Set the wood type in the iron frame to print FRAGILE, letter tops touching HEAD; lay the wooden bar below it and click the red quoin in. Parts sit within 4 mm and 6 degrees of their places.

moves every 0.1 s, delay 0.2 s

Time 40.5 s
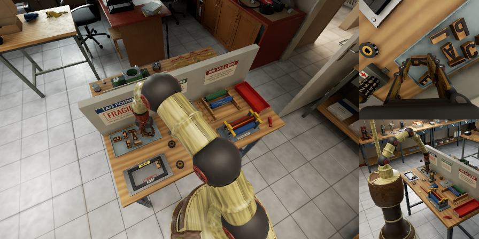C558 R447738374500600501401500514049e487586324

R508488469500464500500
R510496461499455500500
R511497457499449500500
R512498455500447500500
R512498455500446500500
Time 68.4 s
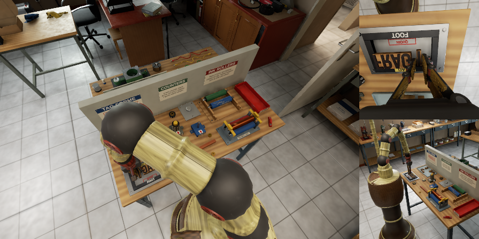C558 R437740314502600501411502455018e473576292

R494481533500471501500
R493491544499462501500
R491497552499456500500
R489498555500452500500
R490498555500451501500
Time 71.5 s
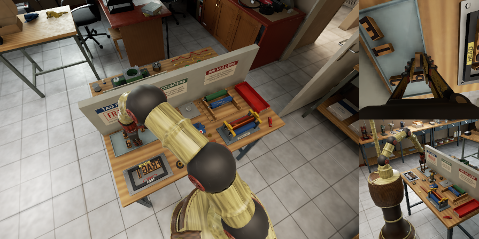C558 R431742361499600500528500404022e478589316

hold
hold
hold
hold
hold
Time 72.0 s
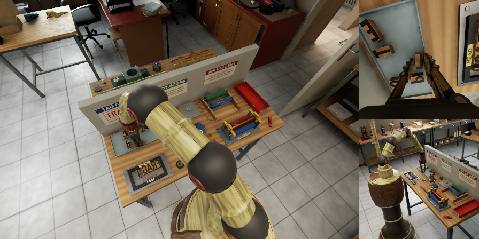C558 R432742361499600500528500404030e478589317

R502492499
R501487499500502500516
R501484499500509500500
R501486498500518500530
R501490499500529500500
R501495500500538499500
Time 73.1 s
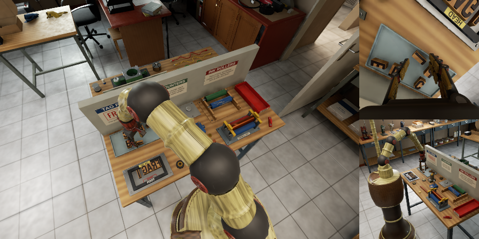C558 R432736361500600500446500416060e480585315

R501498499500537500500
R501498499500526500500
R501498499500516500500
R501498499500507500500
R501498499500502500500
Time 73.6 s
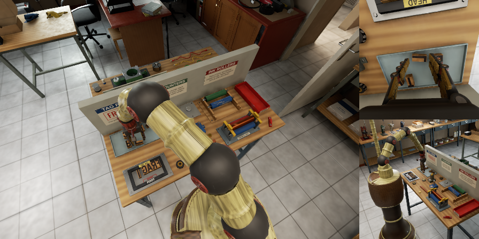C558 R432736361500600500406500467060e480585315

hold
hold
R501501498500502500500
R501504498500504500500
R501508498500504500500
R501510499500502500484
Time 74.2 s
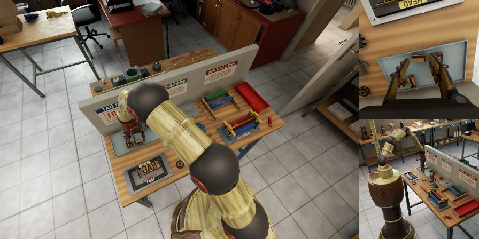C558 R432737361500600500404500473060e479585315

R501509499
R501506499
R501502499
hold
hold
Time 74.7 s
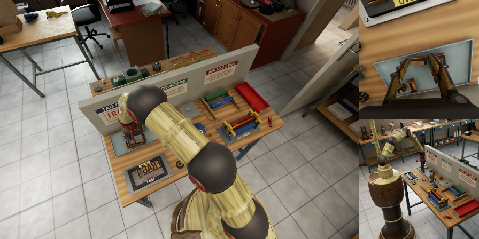C558 R432742361501600500403500475060e478589316

hold
hold
hold
R501492499500501501494
R501484498500500501500
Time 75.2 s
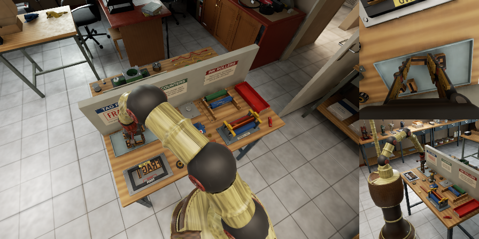C558 R432742361500600500403500475049e478589316

R501475494501495500500
R501472487500488500500
R501478475500477500500
R502488464500466500500
R503495454500456500500
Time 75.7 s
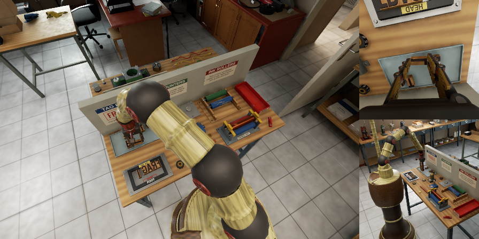C558 R432732358499600500407499464049e480582313

R502497448499449500500
R502498445499447500500
R502498445500447500500
R503498446500448500500
R503499449499451500500
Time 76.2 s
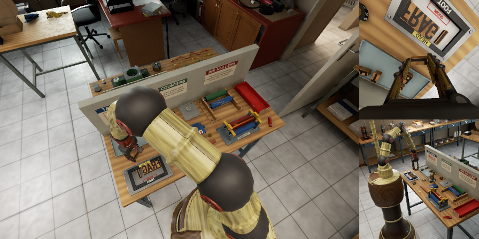C558 R432731332500600500467500406049e479574301

R502502459499460500500
R502505470499470500500
R502506483499482500500
R501504492499492500500
R501501497
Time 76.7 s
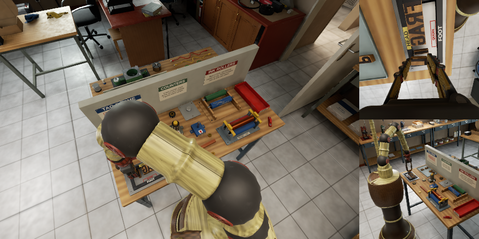C557 R433733312500600500538500408049e476571289

hold
hold
R501504498500498500500
R501510498500497500500
R501513499501497501500
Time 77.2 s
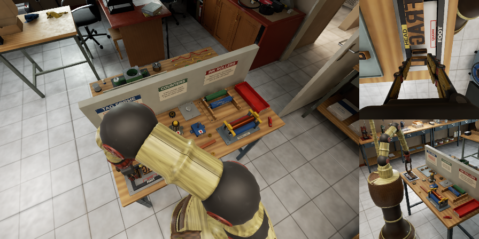C558 R433734310500600500542500409049e476571288

R501511500501499501500
R505508500
R507507501
R509507502
R511507503
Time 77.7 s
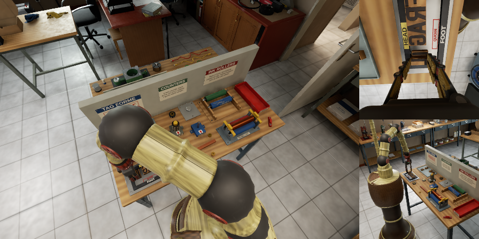C557 R433739311500600499544499410049e473575290

R512507503
R512507502
R510507502
hold
R506507501
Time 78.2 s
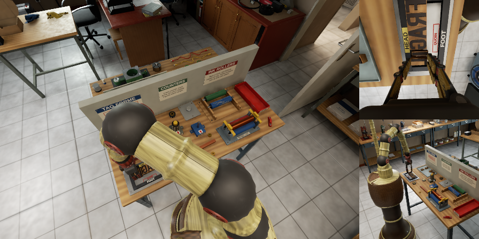C557 R435739313500600499544499410049e474575292

R506508501
hold
hold
R504503500
R502499498
R501496498
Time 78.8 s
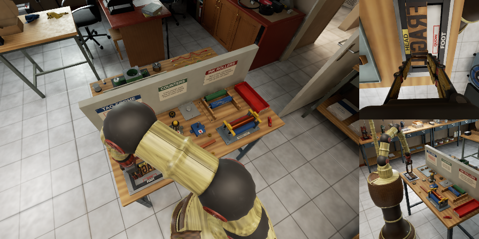C557 R436739314501600498544498410049e474575293

R501494497
R502494494
R503496493
R502498495
R501498498
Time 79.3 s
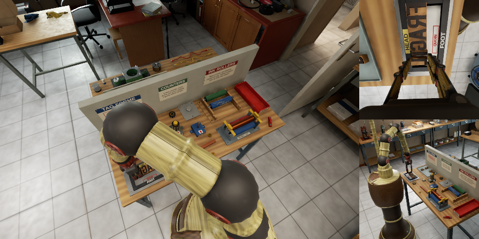C558 R436738312500600500545500411049e475573290

R501498499
hold
hold
R502502500
R502505500
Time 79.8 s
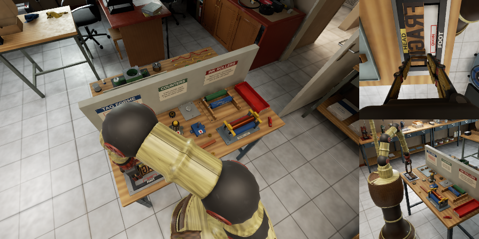C558 R436738311500600500545500410049e475573290

R502507500
R502505501
R502503501
R501500502
R500498503
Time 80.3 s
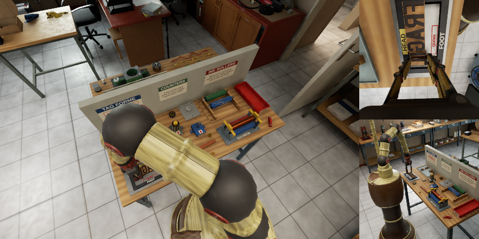C558 R437741311500600500545500411049e474575291

R500498503
R501499502
hold
R502499500
hold
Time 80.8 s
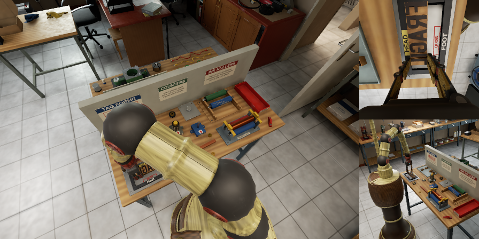C558 R437741313500600500545500411049e474576292

hold
hold
R501499500500500500511
hold
hold
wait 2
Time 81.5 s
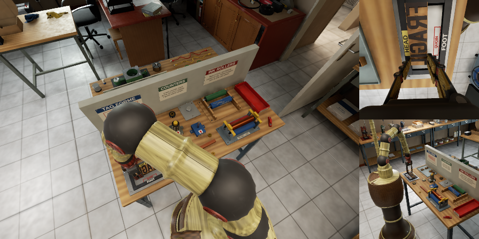C558 R437741313500600500544500410049e474576292

hold
hold
hold
hold
R501498499
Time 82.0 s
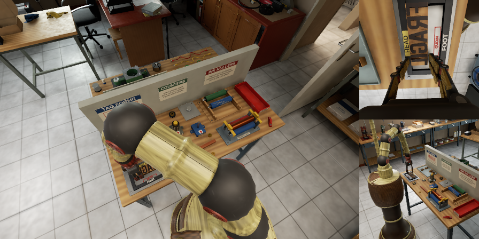C558 R437741313500600500545500410060e474576292

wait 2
R501492500
R501484503500500500481
R502478513500499500500
R504477525500498500480
R505483540500497500500
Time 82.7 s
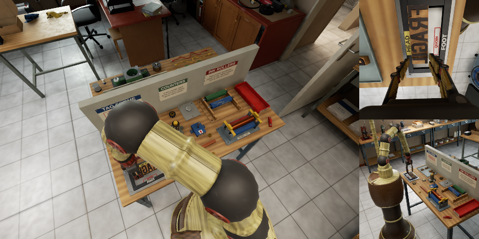C558 R437737314500600500545500411060e476574292

R506493552500496500500
R506498559500496500500
R506499562500496500500
R507498562501496500500
R508498561501495500500
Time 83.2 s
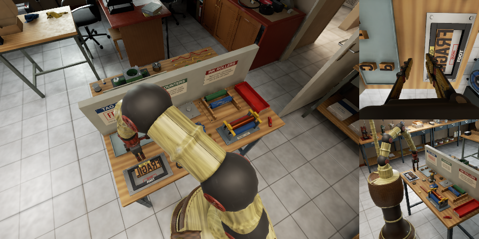C558 R439732339500600499550499414040e482573302

R508498561501495500500
R507498562501496500500
R506499562501496500500
R506499560502496500500
R506499552502496501500
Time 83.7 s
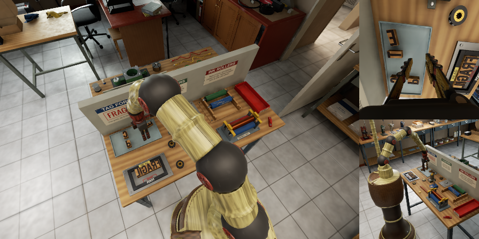C558 R443732372500600498557499418040e487582319

R505499542501497501500
R504503526501498500500
R502506513
R501507503
R501504500
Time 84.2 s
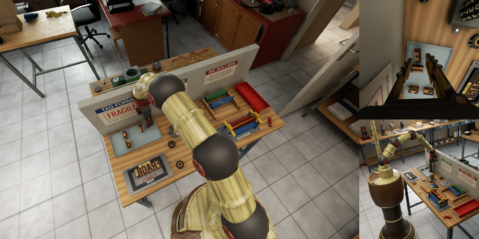C558 R445734394500600499562499421040e489592330

R501501499
hold
hold
R502501499500500500494
R502504499
R502508499
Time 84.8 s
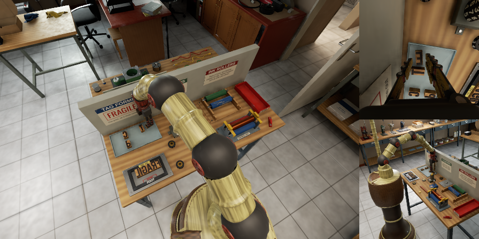C558 R445736395500600500562500421040e489595331

R501511500
R501510499
R501505499501500501482
R501501499
R502499498500500500500
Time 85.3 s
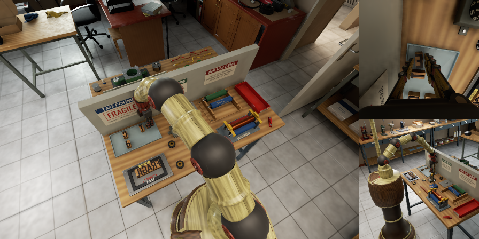C558 R445741395500600499562499421034e488599333

hold
hold
R502498494500500500494
R503497488
R504497478
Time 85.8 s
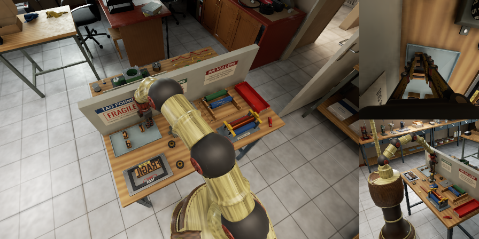C558 R445742395500600500562500421023e488599333

R505497473
R504498475
R503499483500500500510
R502499492500500500508
hold
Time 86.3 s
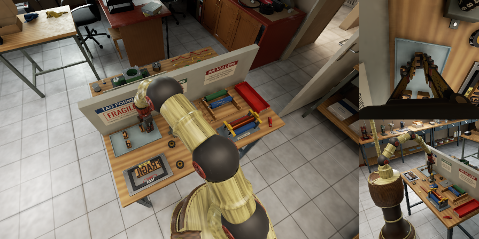C558 R446742385500600500562500421023e488593329

hold
hold
hold
hold
hold
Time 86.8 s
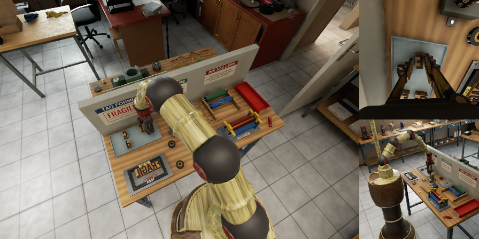C558 R447742383500600500562500421031e488593328

R501492499
R501487499500502500516
R501484500500509500500
R501486499500518500529
R501491499500530500500
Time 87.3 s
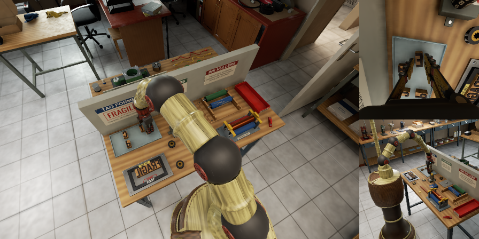C558 R447739383500600500560500420031e489591327

R501495499500539500500
R502498499500545500500
R502498499500549500500
R502498498500551500500
R501498498500550500500
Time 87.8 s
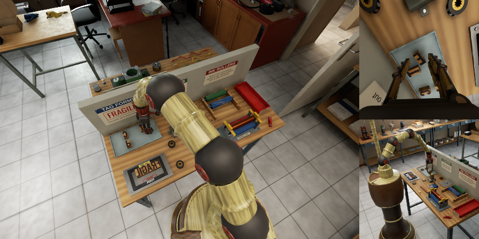C558 R447736383500600500499500400059e489589326

R501498498500544500500
R501498498500537500500
R501498499500526500500
R501498499500516500500
R501498499500508500500
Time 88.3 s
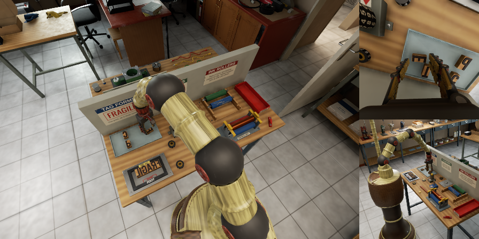C558 R447736383500600501428500430060e489588326

hold
hold
R501501498500502500500
R500504498499505500500
R500508498499506500500
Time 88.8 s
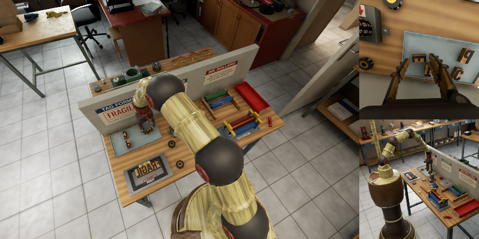C558 R447736383500600501421500439060e489588326

R500510499
R501510498
R502506498501500500484
R502501500
hold
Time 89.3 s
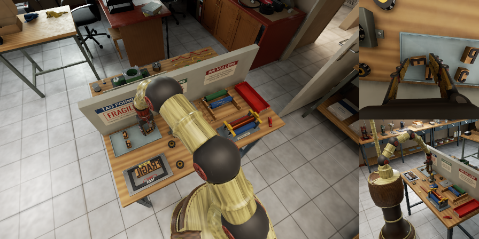C558 R447742382500600499417500444060e488592327

hold
R502498499
hold
hold
R501498499
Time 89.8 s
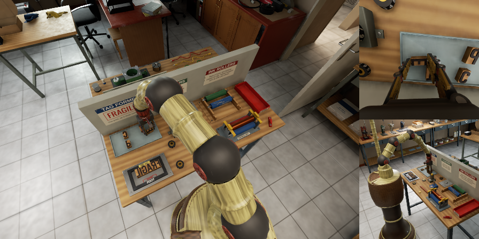C558 R447742383500600500417500444049e488593327

R501498499500500500494
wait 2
R501491499
R501484498
R499475493500497501500
R498472484500492500500
R494477470500484500500
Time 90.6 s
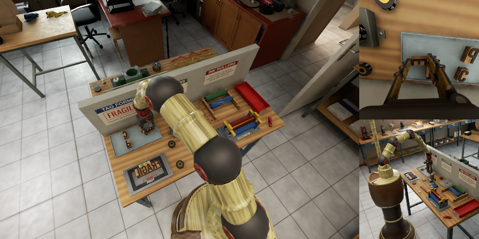C558 R447739383500600500417500444049e489590326

R492488456499476500500
R490496445499470500500
R488498439500467500500
R488498436500465500500
R488498436499465500500
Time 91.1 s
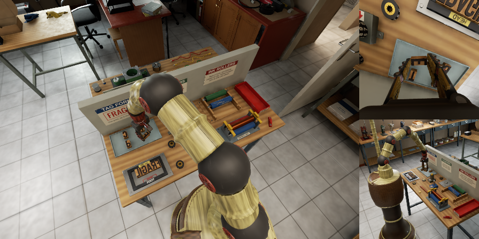C558 R443731365500600500441500419049e487579316

R488498437499465500500
R488498437499465500500
R489498438499466500500
R489499441499467501500
R491502451499473501500
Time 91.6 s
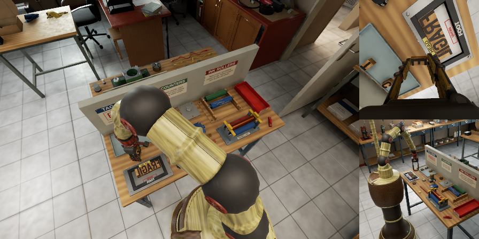C558 R436731332501600501501501400049e481573299

R494505463499480500500
R496505479499488500500
R498504491499494500500
R500502498
hold
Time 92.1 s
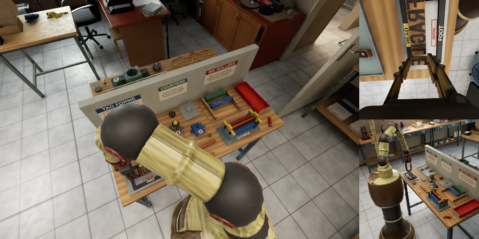C557 R431733311500600501543500410049e476572288

hold
hold
R501504498
R502509498
R504509500
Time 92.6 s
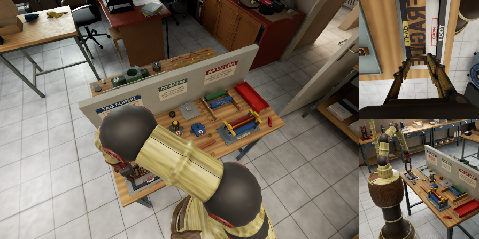C558 R431734310500600500545500411049e475572287

R505504501
hold
R502499499
R500503499
R500507499
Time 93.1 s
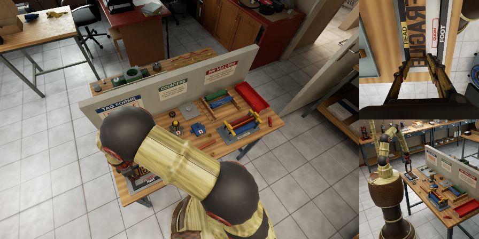C558 R432738310500600500545500411049e474575288

R500507501
R500504502
R500501502
hold
hold
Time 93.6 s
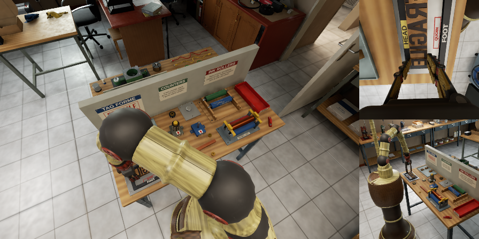C558 R432741311501600500545500411049e473577289

R501498499
hold
hold
hold
R501498499500500500511
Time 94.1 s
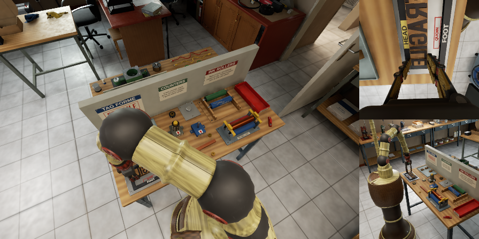C558 R432741311500600500545500411049e472578290

hold
hold
hold
hold
hold
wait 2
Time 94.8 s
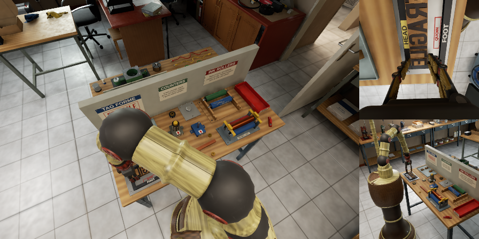C558 R432741311501600500545500411059e472577289

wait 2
R502493500
R503486501500500501480
R511477505
R523475508500500500474
R536481514
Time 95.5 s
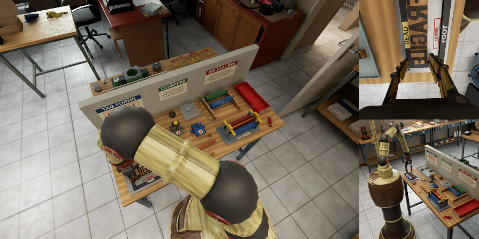C558 R433738311500600500545500411060e474575289

R547490518
R553496522
R556498523
R558499523
R558499523501499499500
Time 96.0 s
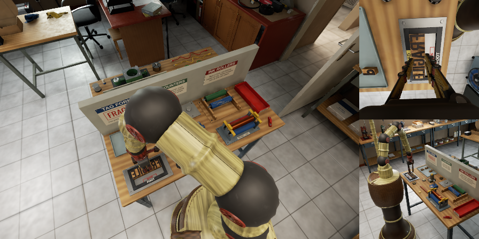C558 R454731321499600499545500411034e487567294

R558499523
R558499523
R558498524
R558499523500499499500
R558499524
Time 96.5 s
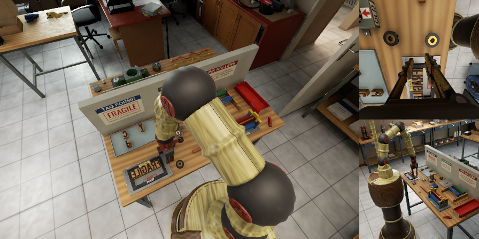C558 R484731333499600500546500411034e503564304

R558499523
R558499523501500499500
R558499523
R558499523
R555500522500499499500
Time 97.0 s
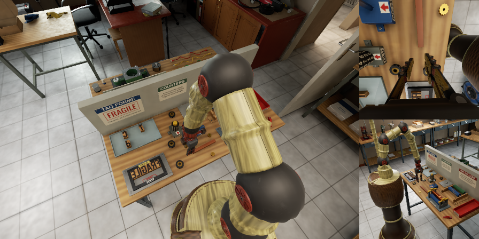C558 R513731346499600500547500411034e522563313

R546503519
R535507515
R522511508501500499500
R511512504
R504510500
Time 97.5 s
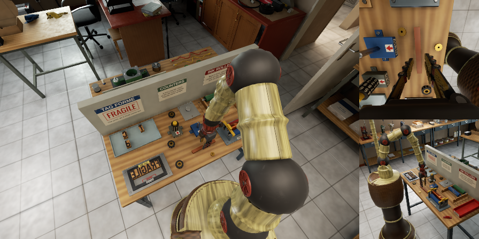C558 R536734355499600499547500412034e538566320

R501506500
R500502500
hold
R501499499
hold
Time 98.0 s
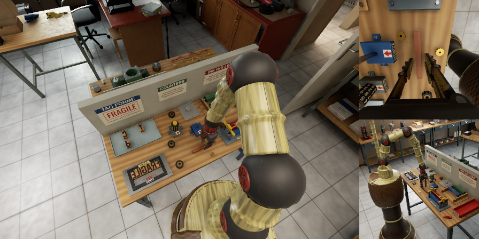C558 R538738356500600500547500412034e540570323

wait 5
R500502500
R499505500
R499509500
R500511500500500500477
R501510500
